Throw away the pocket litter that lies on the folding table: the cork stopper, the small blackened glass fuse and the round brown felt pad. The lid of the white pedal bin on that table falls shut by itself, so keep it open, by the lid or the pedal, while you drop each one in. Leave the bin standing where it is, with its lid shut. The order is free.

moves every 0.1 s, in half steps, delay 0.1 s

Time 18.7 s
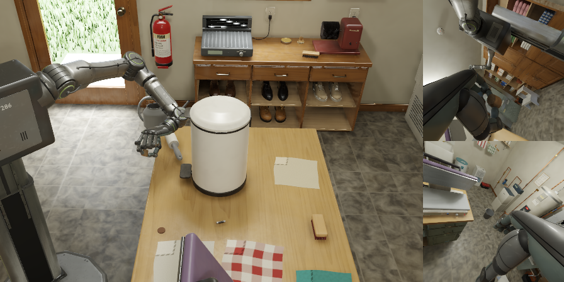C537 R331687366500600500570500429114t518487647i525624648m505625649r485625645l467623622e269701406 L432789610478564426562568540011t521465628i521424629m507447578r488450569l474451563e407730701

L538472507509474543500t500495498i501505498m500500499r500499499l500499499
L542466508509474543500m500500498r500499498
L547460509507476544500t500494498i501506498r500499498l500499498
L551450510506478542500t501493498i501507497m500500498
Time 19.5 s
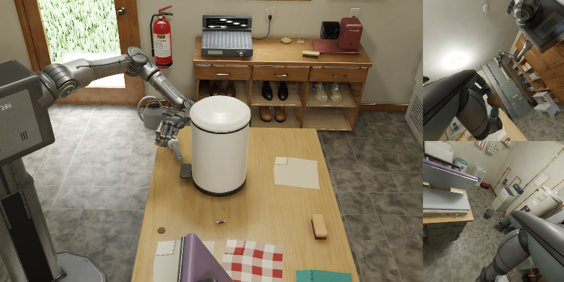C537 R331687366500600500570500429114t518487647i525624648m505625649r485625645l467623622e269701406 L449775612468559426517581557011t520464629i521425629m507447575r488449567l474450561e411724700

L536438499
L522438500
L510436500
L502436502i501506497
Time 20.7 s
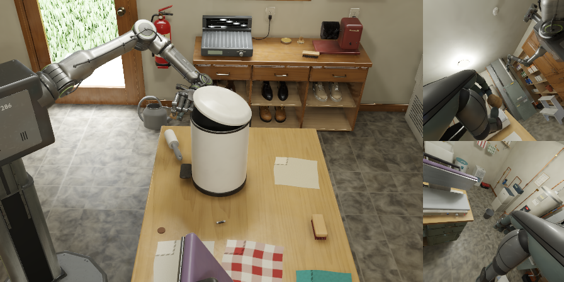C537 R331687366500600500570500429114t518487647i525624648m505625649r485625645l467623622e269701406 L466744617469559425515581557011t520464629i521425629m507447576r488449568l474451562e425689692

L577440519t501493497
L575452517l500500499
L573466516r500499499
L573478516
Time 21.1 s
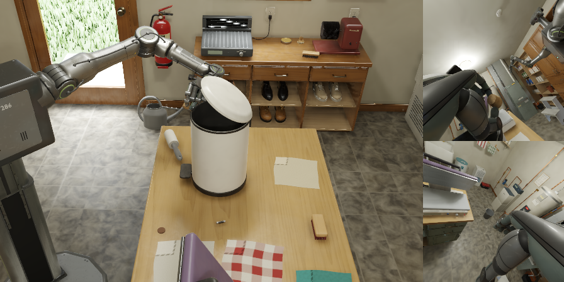C537 R330687366500600500570500429114t518487647i525624648m505625649r485625645l467623622e269701406 L479734620468559425516581557011t520464629i521425629m507447575r488449567l474451561e428695690

L570486514
L568490513
L559492510
L540494506
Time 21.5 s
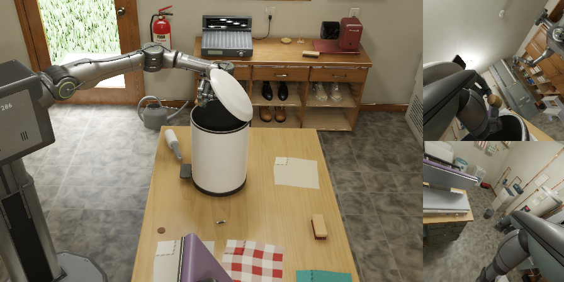C537 R331687366500600500570500429114t518487647i525624648m505625649r485625645l467623622e269701406 L491732623468558425515581557011t520464629i521425629m507447575r488448567l474451560e434710684

hold
hold
hold
hold
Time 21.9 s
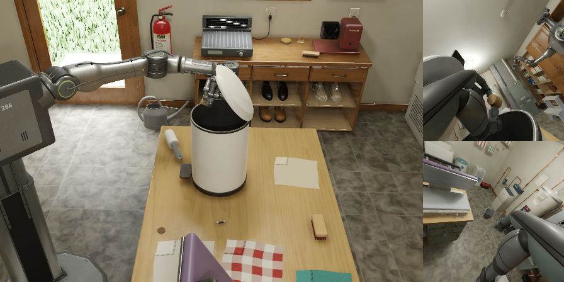C537 R331687366500600500570500429114t518487647i525624648m505625649r485625645l467623622e269701406 L495732623468558425515581557011t520464629i521425629m507447575r488448567l474451560e438715679

hold
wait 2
L494496499
hold
hold
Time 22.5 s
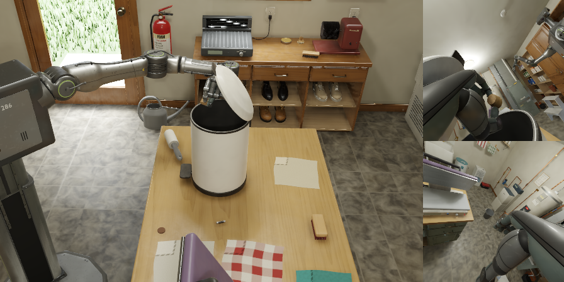C537 R331687366500600500570500429114t518487647i525624648m505625649r485625645l467623622e269701406 L495732623468558425515581557011t520464629i521425629m507447575r488448567l474451560e438715679

hold
Lt501495498i501504498
Lt500499499i500501499
Lt500501500i500499500
hold
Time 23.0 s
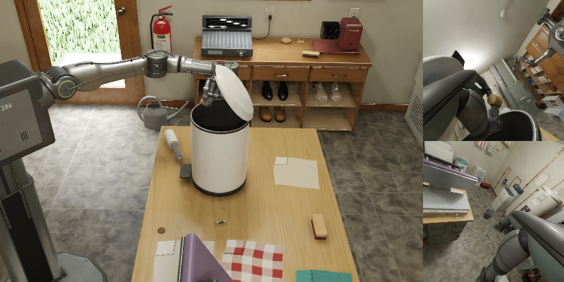C537 R331687366500600500570500429114t518487647i525624648m505625649r485625645l467623622e269701406 L495732623468558425515581557011t521464628i521425629m507447575r488448567l474451560e438715679

Lt500501500i500499500
Lt500502500i500499500
Lt499504500i499496500
Lt499507501i499493500m500501504r500501502l500501502
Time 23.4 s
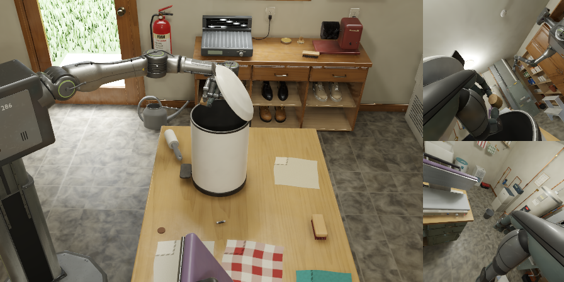C537 R331687366500600500570500429114t518487647i525624648m505625649r485625645l467623622e269701406 L495732623468558425515581557014t520466629i521423629m507447575r488448567l474451560e438715679

Lt499508500i499492500m500501507r500503507l501502507
Lm500500507r500502505l500501505
Lt500502499i500497501m500500507r501503505l501501503
Lm500500506r500502504l501502504
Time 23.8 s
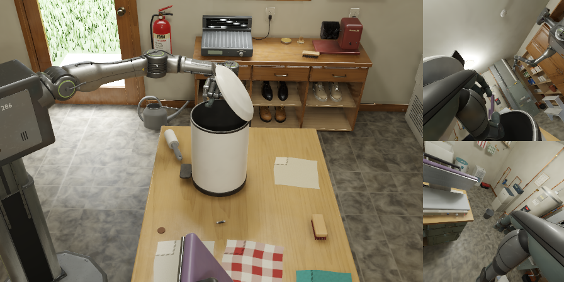C537 R331687366500600500570500429114t518487647i525624648m505625649r485625645l467623622e269701406 L495732623468558425515581557026t519475629i520415629m507448582r488451572l474452566e438715679

Lm500501505r500502504
hold
Lm500500501r500499502l500499502
hold
hold
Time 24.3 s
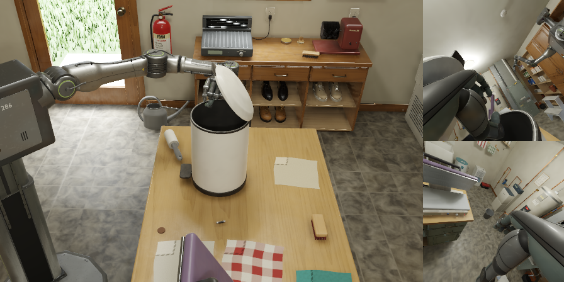C537 R331687366500600500570500429114t518487647i525624648m505625649r485625645l467623622e269701406 L495732623468558425515581557026t519474628i520414630m507448588r488453577l475454570e438715679

L473498495t500498500i500502500r500500501
L451500492t501495500i500505500r500500501
L430502488i500505500
L424502487i500505500
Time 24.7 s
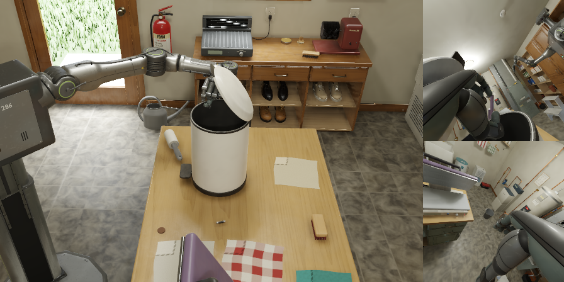C537 R331687366500600500570500429114t518487647i525624648m505625649r485625645l467623622e269701406 L492732622468558425515581557023t520473628i520416630m507448588r488452578l474453571e436713682

L422504487t500498500
L423508485t500498500
L423516485t500501499i501502499r500500499
L421530483t500502500i500500499r500499500
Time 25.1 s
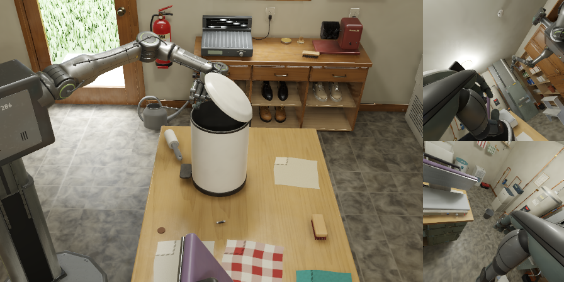C537 R330687367500600500570500429114t518487647i525624648m505625649r485625645l467623622e269701406 L481733620469558425515581557016t520468628i520420630m507448588r488452579l474453571e429699689

L417544484t500500501i500499500r500499500
L413552485t500498500i499499500r500500501
L415556483
L422562477
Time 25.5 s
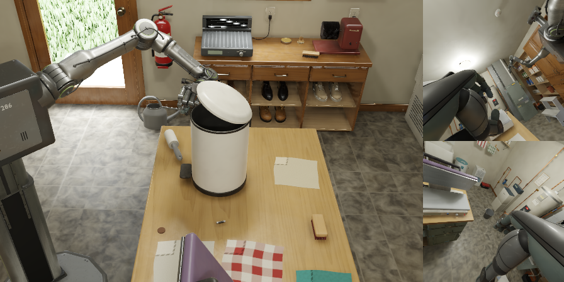C537 R331687366500600500570500429114t518487647i525624648m505625649r485625645l467623622e269701406 L469740618469558425515581556017t520469629i520420629m507448588r488452579l474453571e427686690

L429566474
L430566476
L426568478r500500499
L420576486502500500500
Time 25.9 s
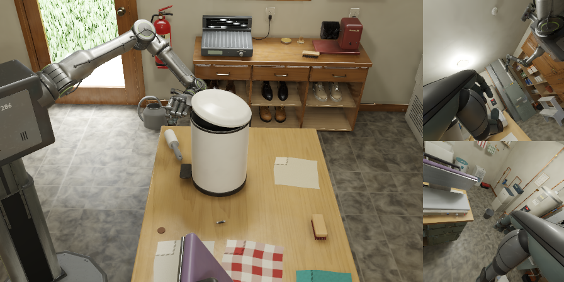C537 R331687366500600500570500429114t518487647i525624648m505625649r485625645l467623622e269701406 L457750614468558425515581556016t520468628i520420629m507448588r488452579l474453571e423690694

L416586489506500499500
L418598480514502499500
L426604466522504500500
L442604447534504497500
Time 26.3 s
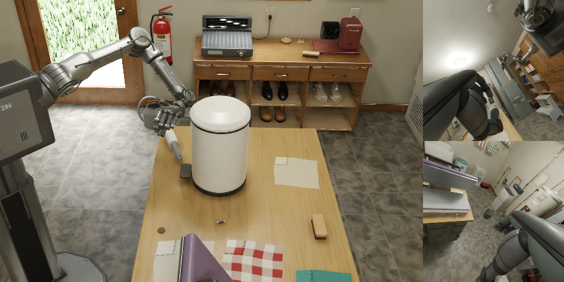C537 R331687366500600500570500429114t518487647i525624648m505625649r485625645l467623622e269701406 L444764611468560426515580558015t520467628i520420629m507448588r488452578l474453571e416702700

L460600435542500496500
L477590429545496493500
L488578431547490490500
L497566435542486487500
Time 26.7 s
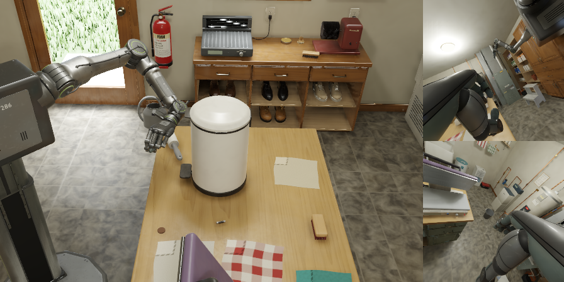C537 R331687366500600500570500429114t518487647i525624648m505625649r485625645l467623622e269701406 L436782603468573440516567573015t520467628i520420629m507448588r488452578l474453571e411717701

L502556438538482484500
L510546441529478482500
L519540441521478481500
L528536439510478480500
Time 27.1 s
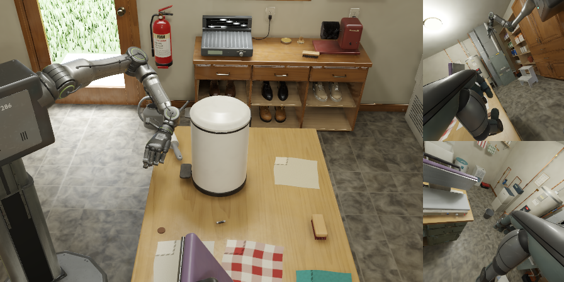C537 R331687366500600500570500429114t518487647i525624648m505625649r485625645l467623622e269701406 L436793593477587455514548587015t520467628i520420629m507448588r488452578l474453571e411725700

L535536434504480479500
L542538424499482476500
L546540417497484476500
L551544410497484476500
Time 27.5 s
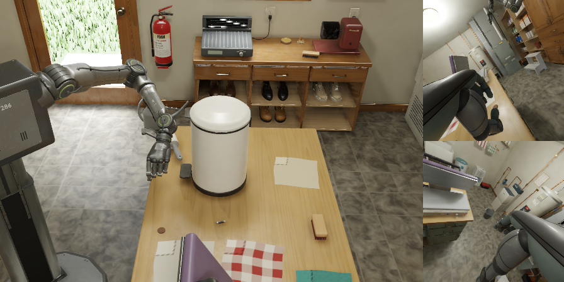C537 R330687366500600500570500429114t518487647i525624648m505625649r485625645l467623622e269701406 L442800583491590458509543590015t520467628i520420629m507448588r488452578l474453571e409740696

L554544405498484478500
L557546399502484481500
L560544396505484483500
L564544395509484486500
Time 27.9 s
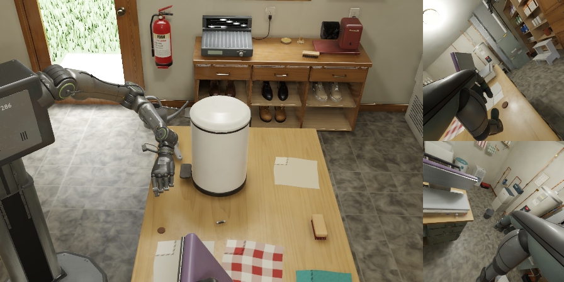C537 R330687366500600500570500429114t518487647i525624648m505625649r485625645l467623622e269701406 L452808567506590457507543590015t520467628i520420629m507448588r488452578l474453571e406763683

L569540400514482489500
L578536411521478492500
L588530429527474494500
L597520456532470496500
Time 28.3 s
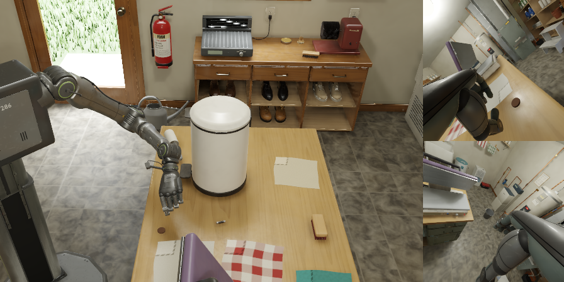C537 R330687366500600500570500429114t518487647i525624648m505625649r485625645l467623622e269701406 L463815551515592464501537593015t520467628i520420629m507448588r488452578l474453571e408780663

L603510483536468497500
L606500511536464497500
L606490531534462497500
L608484547532460498500
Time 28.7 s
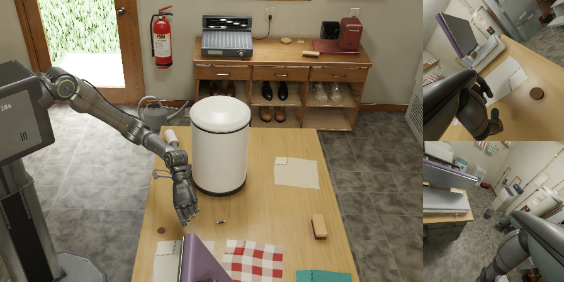C537 R330687366500600500570500429114t518487647i525624648m505625649r485625645l467623622e269701406 L479818546520597484485519597015t520467628i520420629m507448588r488452578l474453571e417783647

L608482558530458496500
L609484563529458494500
L602490561525460495500
L583506546521468494500
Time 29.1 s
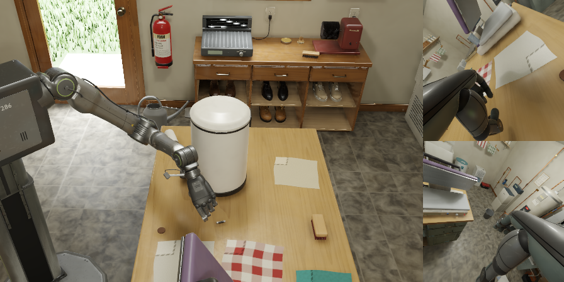C537 R330687366500600500570500429114t518487647i525624648m505625649r485625645l467623622e269701406 L497816555523597505464504593015t520467628i520420629m507448588r488452578l474453571e425778642

L559518531515478495500
L532518516
hold
hold
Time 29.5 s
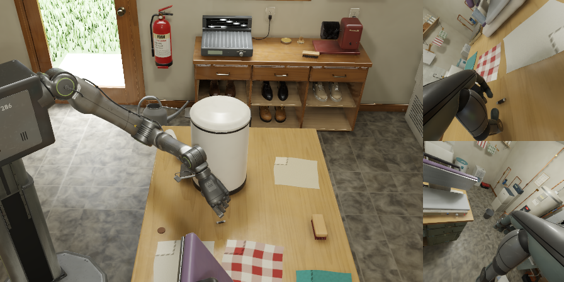C537 R331687366500600500570500429114t518487647i525624648m505625649r485625645l467623622e269701406 L508818560523596517450496587015t520467628i520420629m507448588r488452578l474453571e429776637

hold
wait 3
L500498502
L503498504
hold
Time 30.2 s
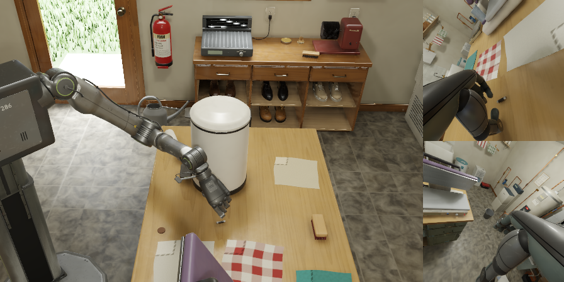C537 R330687366500600500570500429114t518487647i525624648m505625649r485625645l467623622e269701406 L509819561524595518450496587015t520467628i520420629m507448588r488452578l474453571e429777637

hold
hold
L511510492
L523522483
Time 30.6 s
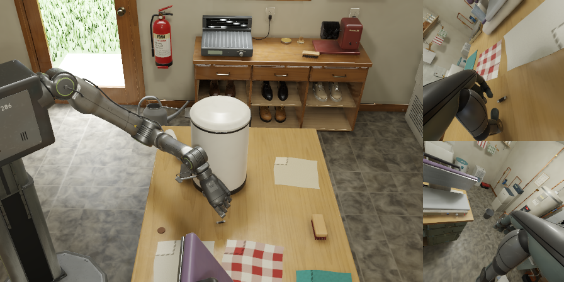C537 R330687366500600500570500429114t518487647i525624648m505625649r485625645l467623622e269701406 L510819561524596518450496587015t520467628i520420629m507448588r488452578l474453571e429776637

L526538478
L521548481
L512552489
L505548495
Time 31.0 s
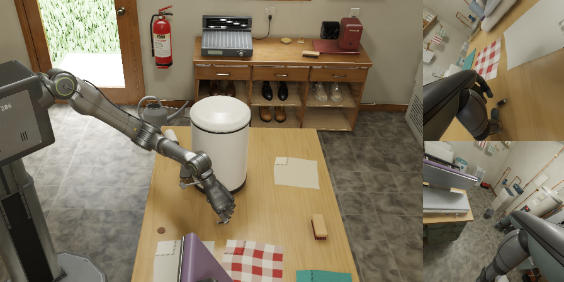C537 R331687366500600500570500429114t518487647i525624648m505625649r485625645l467623622e269701406 L514825558523596518450496586015t520467628i520420629m507448588r488452578l474453571e430778631

L500540500
L498534502
hold
L498512500i500500501
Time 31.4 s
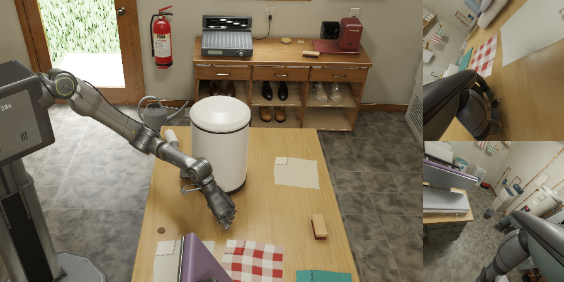C537 R330687366500600500570500429114t518487647i525624648m505625649r485625645l467623622e269701406 L514831558524595518450496587015t520467628i521421628m507448588r488452578l474453571e428780628

hold
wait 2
Li499498503
Lt500497500i500501502
Lt500495500i500503502
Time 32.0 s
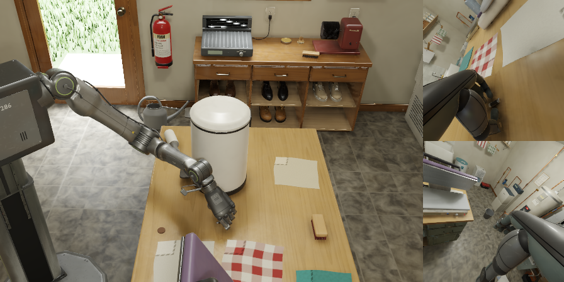C537 R330687366500600500570500429114t518487647i525624648m505625649r485625645l467623622e269701406 L515831557524595517450497587014t520467628i521422628m507448588r488452578l474453571e428780628

hold
L495510505i500503501
Li500503501
Lt500499500
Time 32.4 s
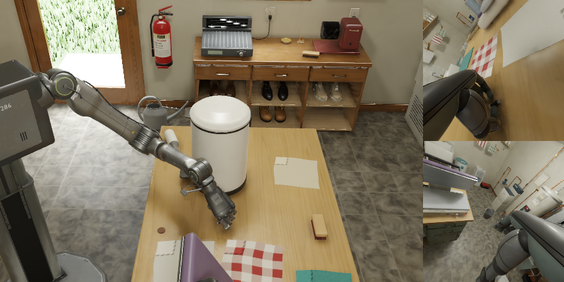C537 R330687366500600500570500429114t518487647i525624648m505625649r485625645l467623622e269701406 L515831557524595517450497587008t520462628i521425628m507448588r488452578l474453571e428780628

Lt500498501i500503502
Li500503502
Lt500497500
Lt500497500i500504501
hold
Lt500497500i500504501
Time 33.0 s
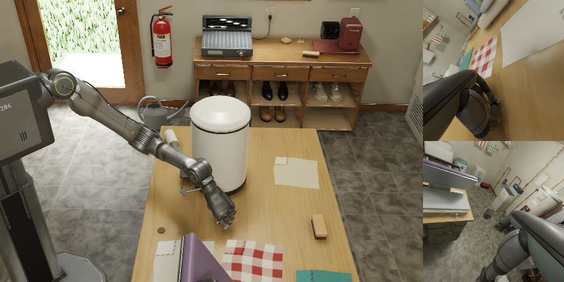C537 R330687366500600500570500429114t518487647i525624648m505625649r485625645l467623622e269701406 L514831557524595517450497587003t520459628i521428629m507448588r488452578l474453571e428780628

hold
Lt500497500i500503501
Lt500497500i500504501
Lt500497500
